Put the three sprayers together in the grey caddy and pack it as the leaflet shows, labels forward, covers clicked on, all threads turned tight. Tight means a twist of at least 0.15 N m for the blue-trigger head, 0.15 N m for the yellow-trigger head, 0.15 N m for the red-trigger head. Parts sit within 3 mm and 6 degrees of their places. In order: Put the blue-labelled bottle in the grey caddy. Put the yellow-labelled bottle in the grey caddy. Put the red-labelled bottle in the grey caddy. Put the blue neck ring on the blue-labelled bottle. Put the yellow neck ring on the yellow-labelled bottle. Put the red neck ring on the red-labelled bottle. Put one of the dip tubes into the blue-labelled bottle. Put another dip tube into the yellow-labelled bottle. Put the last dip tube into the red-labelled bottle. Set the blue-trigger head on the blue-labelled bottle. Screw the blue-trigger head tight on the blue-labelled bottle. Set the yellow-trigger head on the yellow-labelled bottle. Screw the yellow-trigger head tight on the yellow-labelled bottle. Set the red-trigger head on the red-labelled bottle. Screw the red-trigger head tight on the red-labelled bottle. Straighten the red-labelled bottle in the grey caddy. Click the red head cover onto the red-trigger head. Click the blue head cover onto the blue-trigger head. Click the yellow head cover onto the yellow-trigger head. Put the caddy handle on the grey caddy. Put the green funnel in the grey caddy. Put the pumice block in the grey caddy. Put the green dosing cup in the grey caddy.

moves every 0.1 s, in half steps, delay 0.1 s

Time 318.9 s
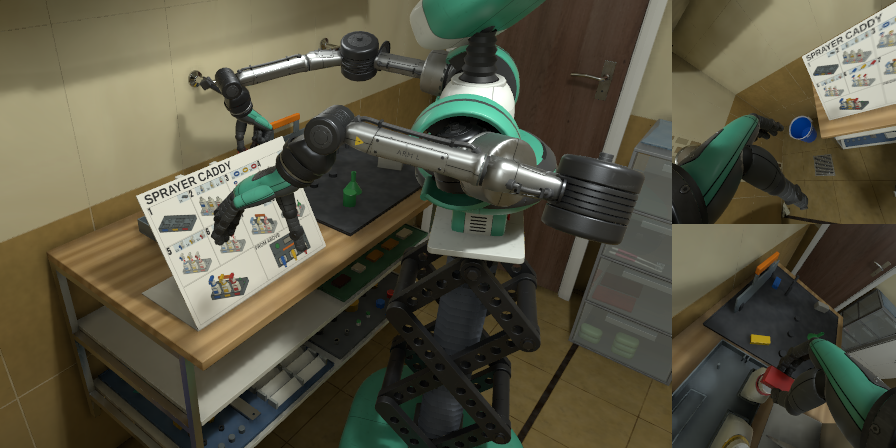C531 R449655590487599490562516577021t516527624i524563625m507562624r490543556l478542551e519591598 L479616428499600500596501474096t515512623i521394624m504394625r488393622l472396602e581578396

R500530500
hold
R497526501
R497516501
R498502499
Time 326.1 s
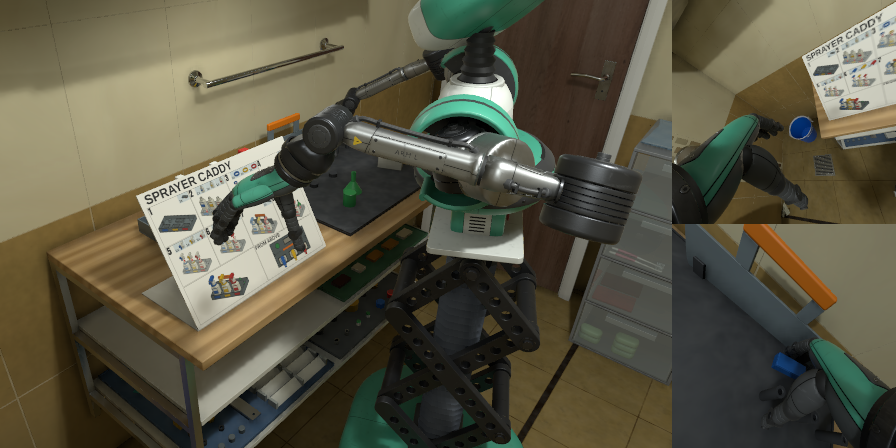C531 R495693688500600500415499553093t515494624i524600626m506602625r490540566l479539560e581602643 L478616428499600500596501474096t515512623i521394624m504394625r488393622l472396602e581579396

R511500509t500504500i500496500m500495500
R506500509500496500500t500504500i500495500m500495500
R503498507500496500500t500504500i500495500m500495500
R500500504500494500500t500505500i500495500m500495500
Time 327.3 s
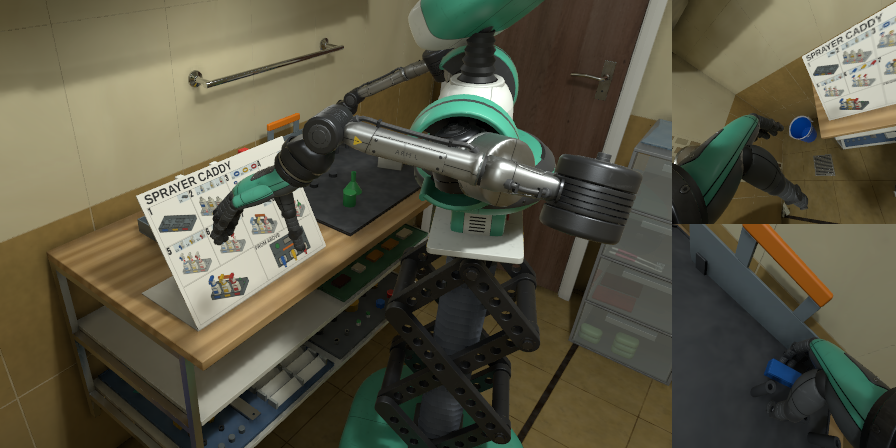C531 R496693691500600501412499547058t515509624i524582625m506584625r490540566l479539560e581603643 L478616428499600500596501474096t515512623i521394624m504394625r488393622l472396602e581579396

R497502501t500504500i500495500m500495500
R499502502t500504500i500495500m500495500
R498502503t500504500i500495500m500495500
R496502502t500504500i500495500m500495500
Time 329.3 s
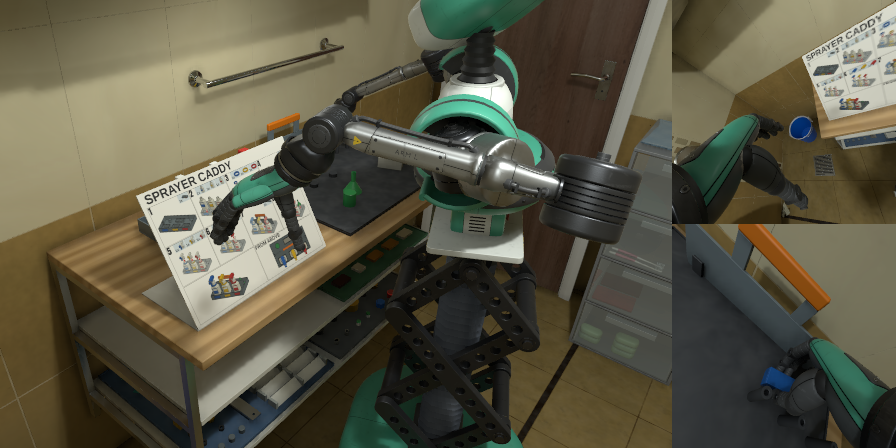C531 R494690692500600501412499548022t515527624i524562625m507564625r491540561l480539555e580602643 L478616428499600500596501474096t515512623i521394624m504394625r488393622l472396602e581579396

R487406473501544498500
R484422466501556498500r499501498l500501498
R481452462503564499500i499491497
R484482461503564499500t501517495l500501499
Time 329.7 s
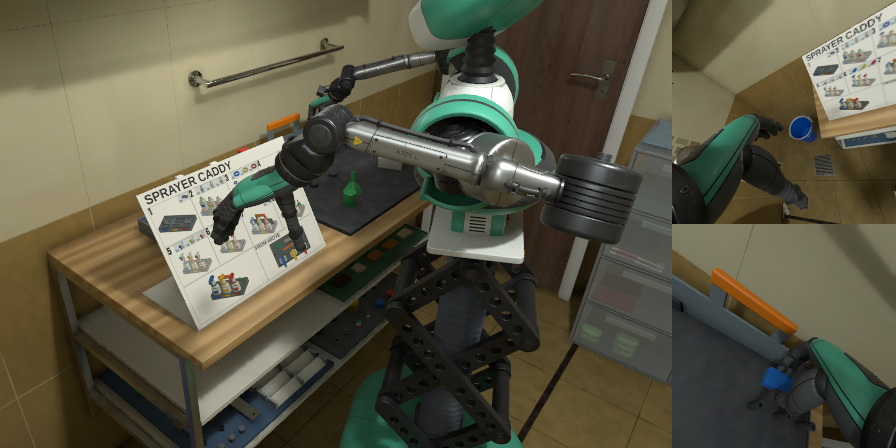C531 R492673687500600500429500570022t515527624i523562625m506564625r491540558l479539553e587598643 L478616428499600500596501474096t515512623i521394624m504394625r488393622l472396602e581579396

R487508456502564501500
R490528453500564500500r500502499l500501499
R489542450501564498500
R490548449501564498500
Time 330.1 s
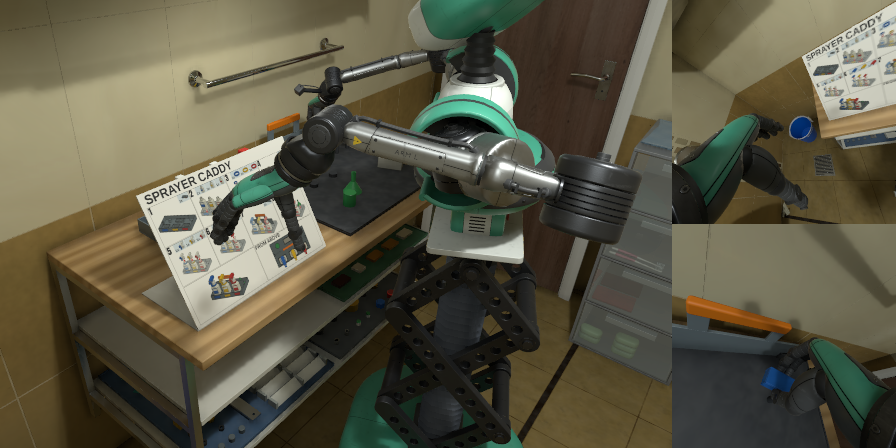C531 R490673678499600500468499595022t515526624i524562625m506564625r490541557l478541552e579597643 L478616428499600500596501474096t515512623i521394624m504394625r488393622l472396602e581579396

R490550449501562498500e415510481
R488548448501562498500e412514475
R486542444501562498500e413520469
R485538441500562500500e418526465
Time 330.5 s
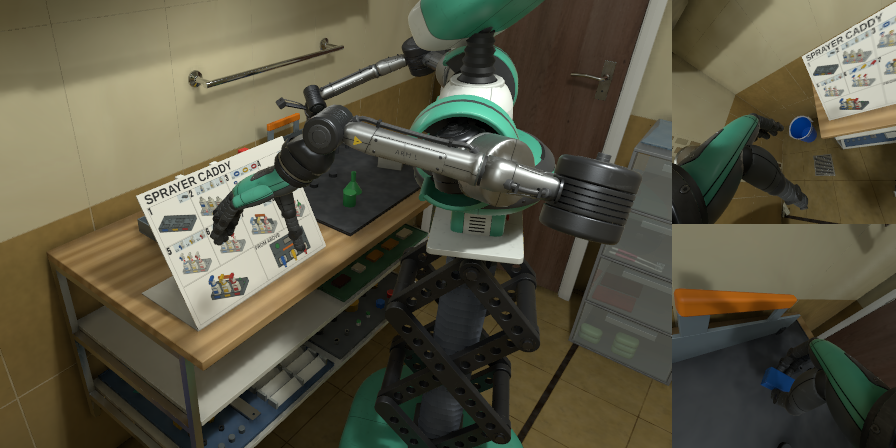C531 R487683668500600501513499599022t515526624i524562625m506564625r490542556l478541551e563599639 L478616428499600500596501474096t515512623i521394624m504394625r488393622l472396602e581579396

R483536442500556500500
R482536446501548498500
R488528466499528497500
R496518488498510499500
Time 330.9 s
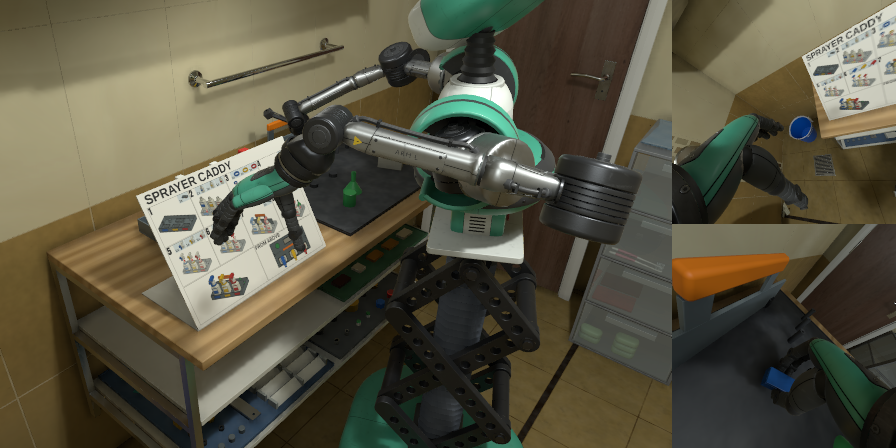C531 R484691656500600501552499586022t515526624i524562625m506564625r490542556l478541551e547605632 L478616428499600500596501474096t515512623i521394624m504394625r488393622l472396602e581579396

hold
hold
hold
hold
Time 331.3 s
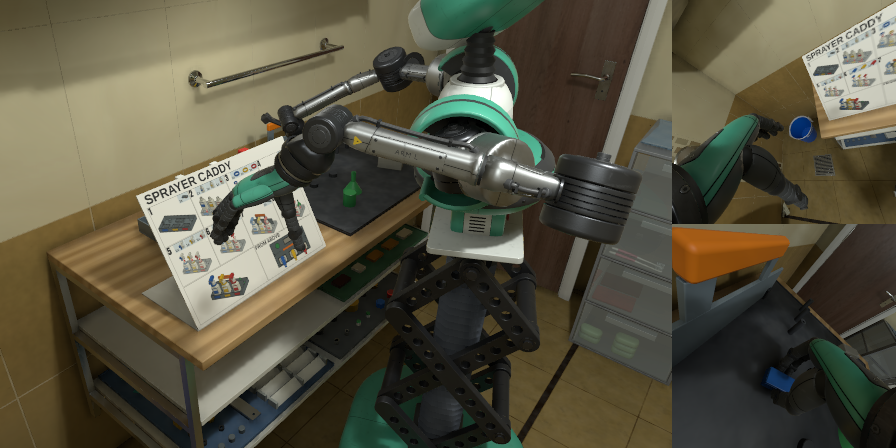C531 R484694654501600500555500583022t515526624i524562625m506564625r490542556l478541551e545607630 L478616428499600500596501474096t515512623i521394624m504394625r488393622l472396602e581579396

Rt501513497i499493498m500495498r500501499
R500498500t500504499i500498499m500498499r500501500
Rt500499500i500501500m500501500r500499500
R500494500t500499500i500501500m500501500r500499500
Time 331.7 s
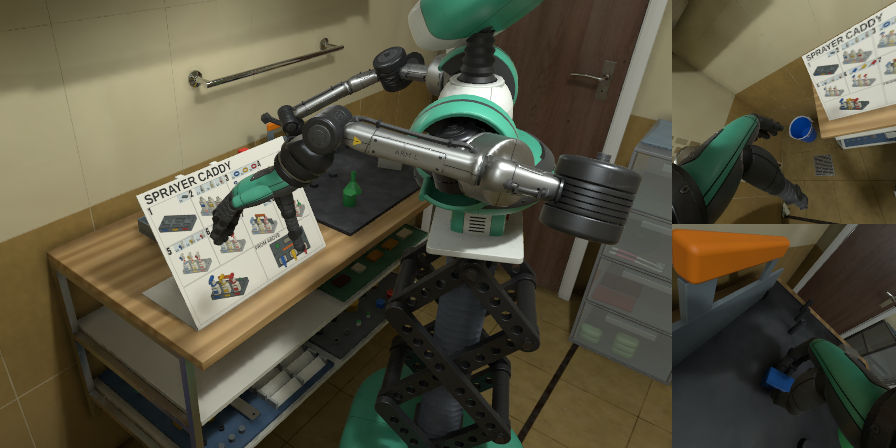C531 R484693654501600500555500583023t515526624i524562625m506564625r490543556l478541551e545607630 L478616428499600500596501474096t515512623i521394624m504394625r488393622l472396602e581579396

R500476500500496500500t500499500i500502500m500502500
R502454501500486500500t500498500i500502500m500502500
R502448504498468499500t500495500i500507500m500506500r500500502l500499501
R504454505498452499500t500490500i500513500m500511500r500499504l501498503
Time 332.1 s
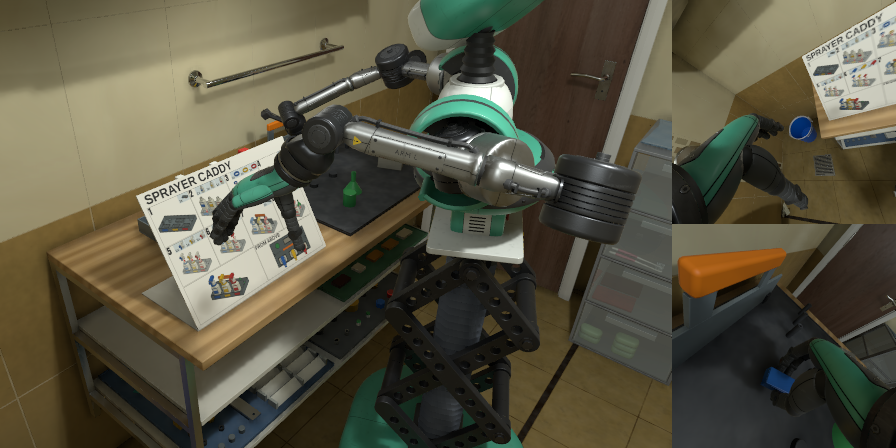C531 R484689654501600500552500586027t515524624i524565625m506566625r490542556l478541551e548604632 L478616428499600500596501474096t515512623i521394624m504394625r488393622l472396602e581579396

R502466504498442496500t500492500i500512500m500511500l500499505e549472527
R502478501498440496500i500508500r500499506l500499504e547474523
R500486500498440496500e546482520
R500488500499440497500r500500504l500500502e548490518
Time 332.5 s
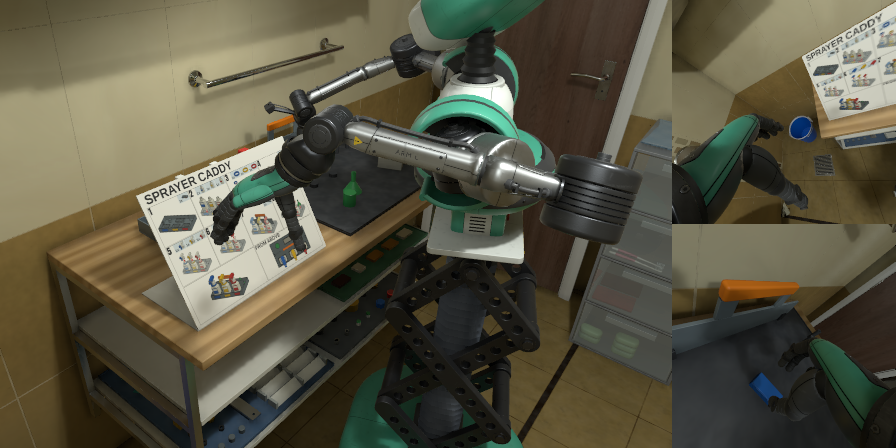C531 R484681655503600500515500599048t515515624i524578625m506578625r490541561l478539556e557598637 L478616428499600500596501474096t515512623i521394624m504394625r488393622l472396602e581579396

R500488500499440497500l501500502e553492517
R503492499499442497500r500500502e550494515
R500494500499442497500l500500502e549494512
R498494499499440497500l500500502
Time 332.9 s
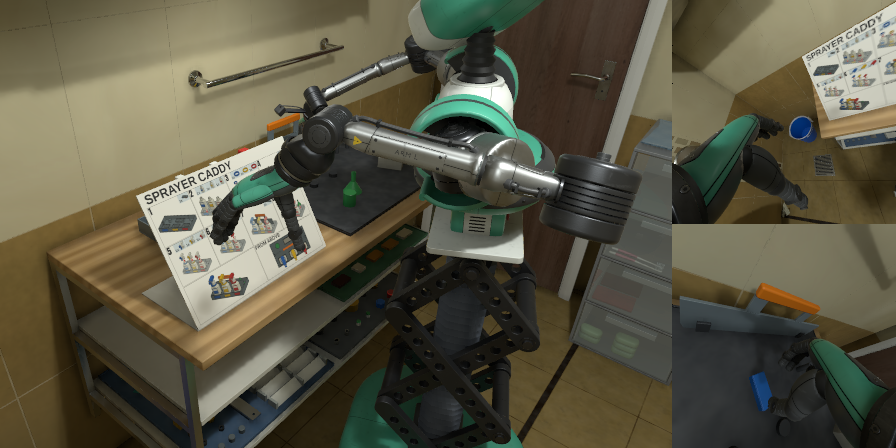C531 R484679655505600502472500596049t515515624i524579625m506579625r490540565l479539558e568597641 L478616428499600500596501474096t515512623i521394624m504394625r488393622l472396602e581579396

R498492499501440498500
R501494498501440498500
R501494498500442500500
R499496497500442500500
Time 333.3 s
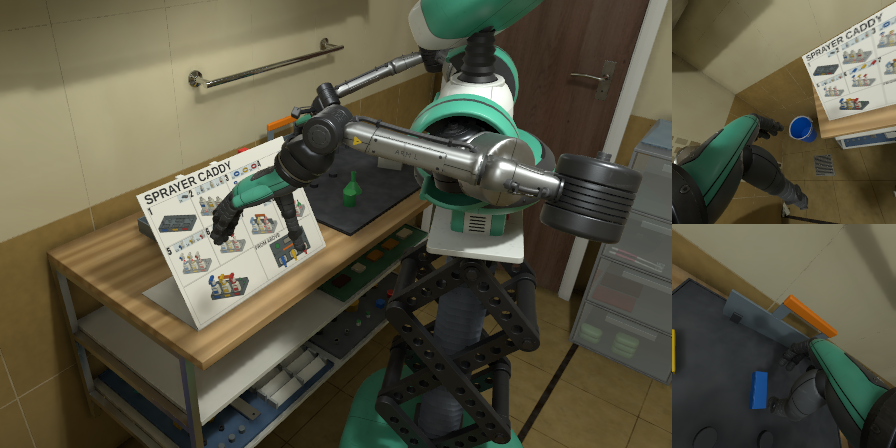C531 R484677655506600506434500575049t515515624i524579625m506579625r490540566l479539560e577597643 L478616428499600500596501474096t515512623i521394624m504394625r488393622l472396602e581578396

R499496497501440498500
R501496498501440498500
R500496500501440498500
R500496500501440498500
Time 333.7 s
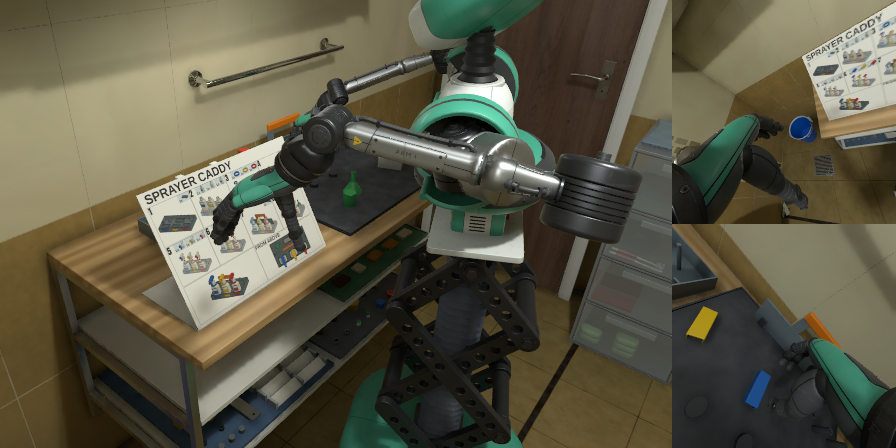C531 R484676654504600509408500540049t515515624i524579625m506579625r490540566l479539560e585597643 L478616428499600500596501474096t515512623i521394624m504394625r488393622l472396602e581578396

R501496498502440501500
R501496498502440501500
R501498498502440501500
R501498498502438501500
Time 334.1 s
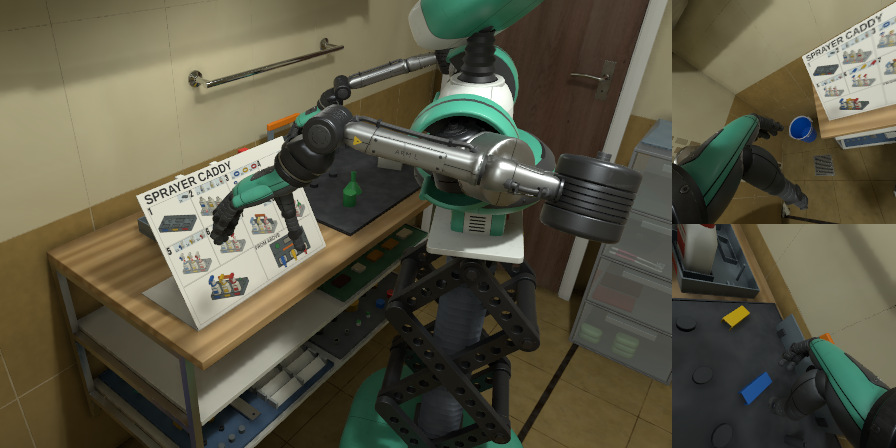C531 R484676654500599512400500498049t515515624i524579625m506579625r490540566l479539560e587598643 L478616428499600500596501474096t515512623i521394624m504394625r488393622l472396602e581578396

R501500498502438501500
R501500498502438501500
R501502498502438501500
R501504498501440503500
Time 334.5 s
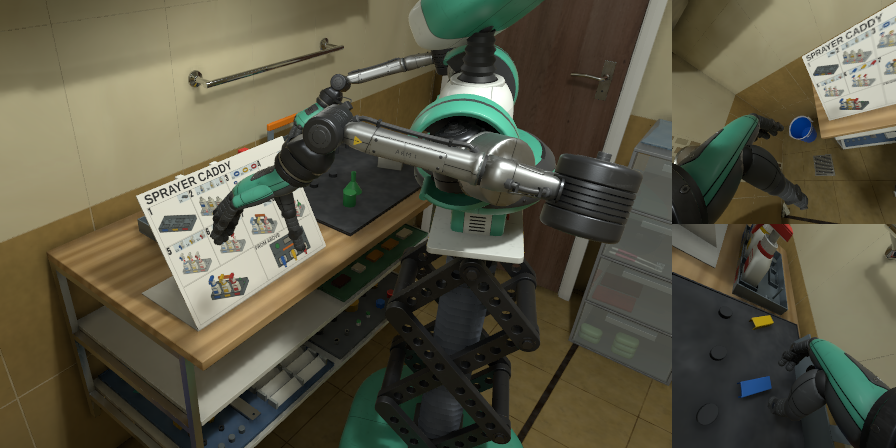C531 R484676654494599513410500456049t515515624i524579625m506579625r490540566l479539560e584599643 L478616428499600500596501474096t515512623i521394624m504394625r488393622l472396602e581578396

R501512498501440503500
R500522500501442503500
R500532500501452503500
R500538500501464503500
